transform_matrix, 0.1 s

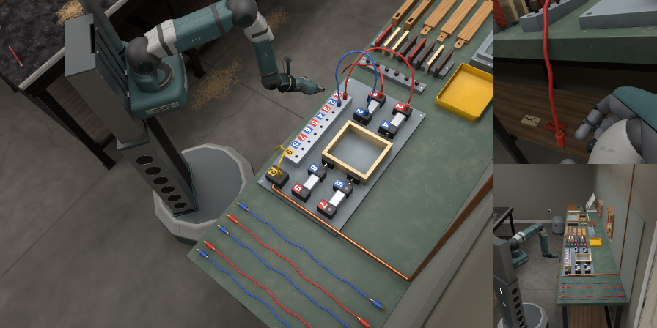R 630 51 732, 47 58 -67, 66 -73 -17, 14, tips 17 27 107, 17 68 108, 6 44 74. Base. Camera 326 -1014 2100, -3 50 -87, 96 -22 -16
matrix: 0.585 0.661 0.470 0.630 0.364 -0.732 0.576 0.051 0.725 -0.166 -0.669 0.732; gripper: 0.014; thumb: 0.017 0.027 0.107; index: 0.017 0.068 0.108; middle: 0.006 0.044 0.074
base: 0.000 0.000 0.000

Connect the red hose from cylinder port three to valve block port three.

matrix: 0.556 0.661 0.504 0.632 0.360 -0.738 0.570 0.046 0.749 -0.136 -0.649 0.681; gripper: 0.015; middle: 0.006 0.043 0.074
